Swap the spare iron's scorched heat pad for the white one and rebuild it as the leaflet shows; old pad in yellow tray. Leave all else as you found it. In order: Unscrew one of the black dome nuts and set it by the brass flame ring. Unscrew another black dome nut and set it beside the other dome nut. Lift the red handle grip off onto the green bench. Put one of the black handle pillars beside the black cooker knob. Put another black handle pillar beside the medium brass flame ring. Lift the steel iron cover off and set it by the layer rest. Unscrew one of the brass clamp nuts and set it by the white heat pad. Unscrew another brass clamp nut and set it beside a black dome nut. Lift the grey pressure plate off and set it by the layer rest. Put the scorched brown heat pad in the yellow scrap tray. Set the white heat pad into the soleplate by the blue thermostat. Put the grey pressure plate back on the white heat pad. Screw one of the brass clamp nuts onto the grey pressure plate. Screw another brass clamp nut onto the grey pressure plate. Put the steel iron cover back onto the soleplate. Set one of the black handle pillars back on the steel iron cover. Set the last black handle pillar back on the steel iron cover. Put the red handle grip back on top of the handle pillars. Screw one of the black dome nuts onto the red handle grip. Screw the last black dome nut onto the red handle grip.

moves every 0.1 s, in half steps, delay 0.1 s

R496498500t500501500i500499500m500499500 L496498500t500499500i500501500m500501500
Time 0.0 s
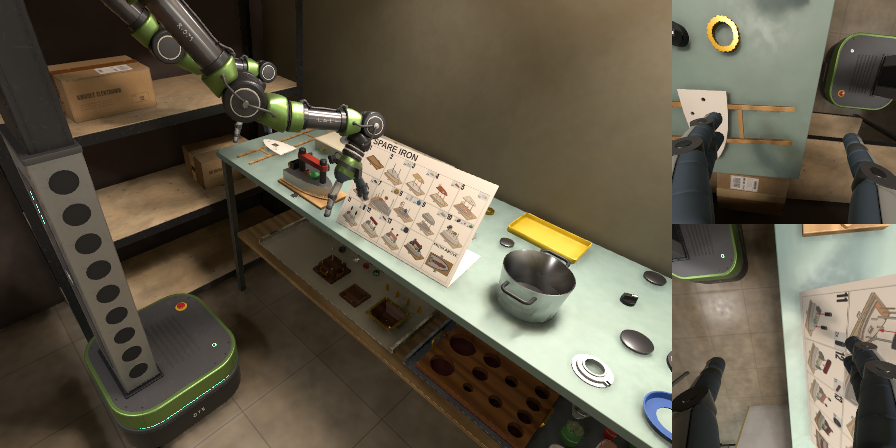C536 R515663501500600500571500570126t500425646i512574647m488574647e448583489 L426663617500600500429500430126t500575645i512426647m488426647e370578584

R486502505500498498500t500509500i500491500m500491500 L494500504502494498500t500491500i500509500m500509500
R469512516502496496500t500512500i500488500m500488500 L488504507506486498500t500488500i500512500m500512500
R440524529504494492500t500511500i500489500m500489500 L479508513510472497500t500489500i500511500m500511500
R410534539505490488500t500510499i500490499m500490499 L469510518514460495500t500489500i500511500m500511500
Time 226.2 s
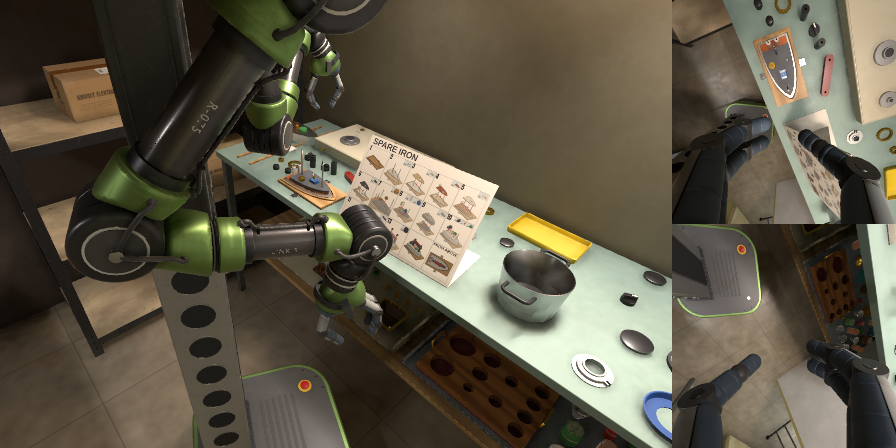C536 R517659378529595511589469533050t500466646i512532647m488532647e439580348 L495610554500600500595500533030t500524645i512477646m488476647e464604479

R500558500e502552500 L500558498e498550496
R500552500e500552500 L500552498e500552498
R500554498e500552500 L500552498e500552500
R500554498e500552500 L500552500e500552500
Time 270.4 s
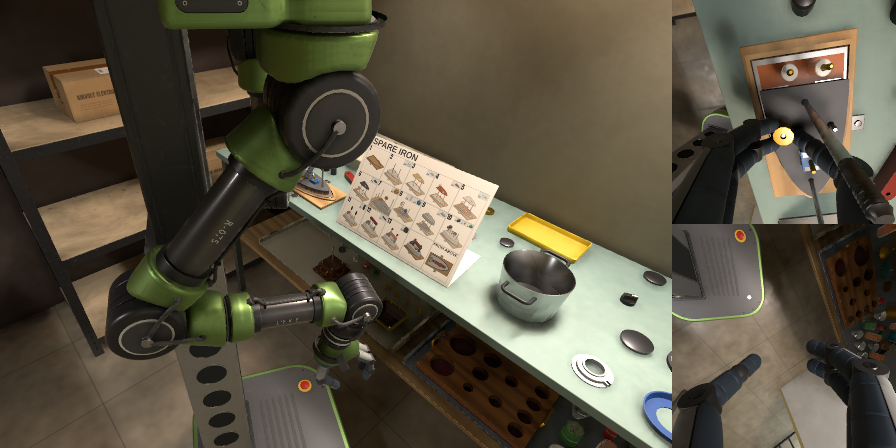C536 R517694378529595511589469533050t500466646i512532647m488532647e439614348 L477681570500600499575501566012t500517644i512486646m488489646e464639473

L498498502504412500500t500498499i500502499m500501499
L498498502504462500500t500501500i500499500m500499500
L500498498502530500500t500502500i500497500m500499499
L500498498500584500500t500502500
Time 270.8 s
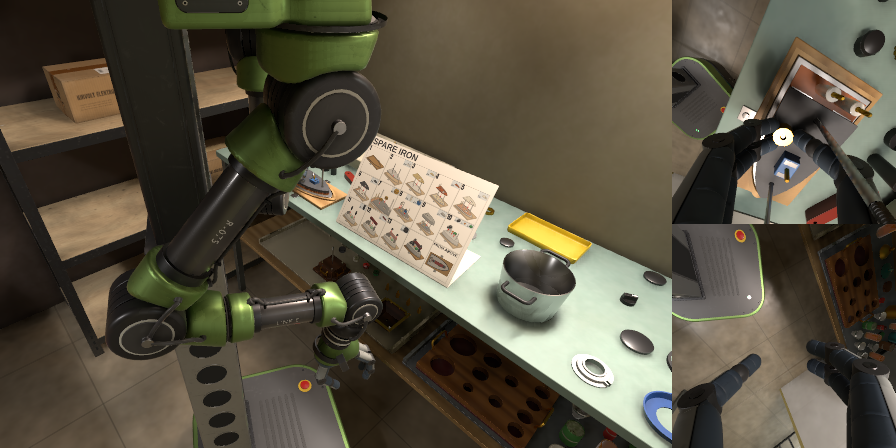C536 R517694378529595511589469533050t500466646i512532647m488532647e439614348 L477680570500600500538500593015t500518645i512486646m488486647e463638470

L502500498500618500500
L502500500500630500500
L502500498500632498500
L502498498500626498500t500498501i500503500m500502501
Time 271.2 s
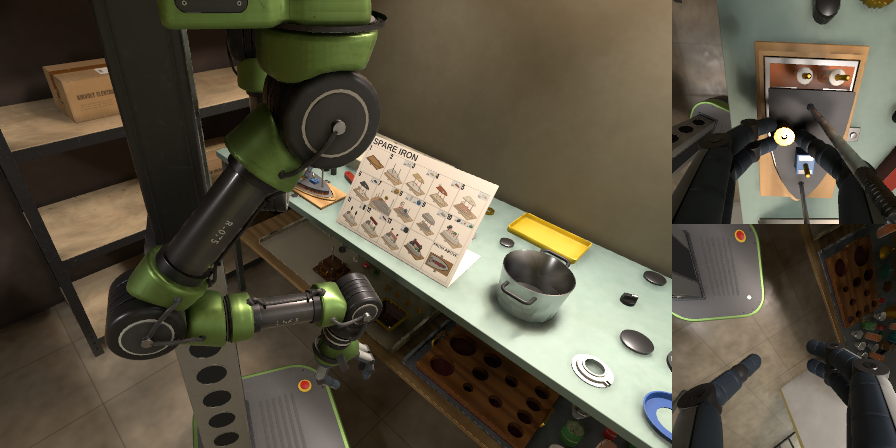C536 R517694379529595511589469533050t500466646i512532647m488532647e439614348 L477680570499600500587501549018t500520645i512484646m488486646e464639478

L500498498500588498500t500497501i500504500m500498501
hold
L500498500498514500500t500495500i500499500
L502498500498496500500t500496498i500504498m500505498
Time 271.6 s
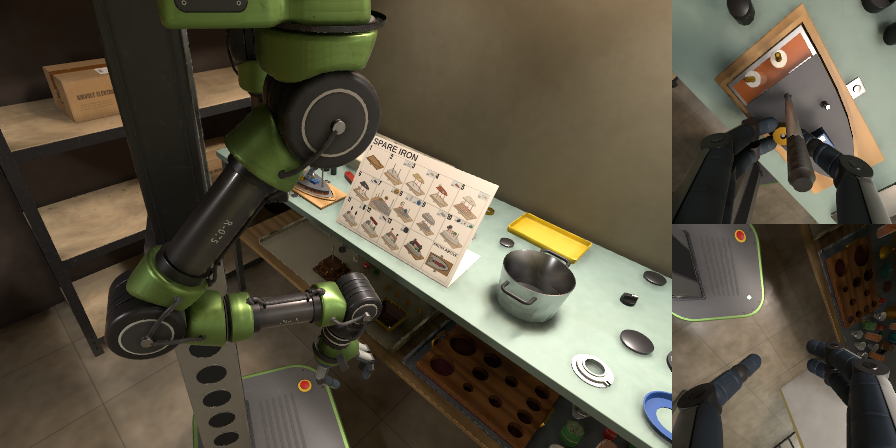C536 R517694379529595511589469533050t500466646i512532647m488532647e439614348 L477680570500600501600500503017t500518646i512485647m488485647e463638484

L500500500498456500500t500492496i500507497m500508497
L500500500500412500500t500494497m500508498
L498498500500382500500t500493497i500508498
L500498500502372500500t500491497m500507498
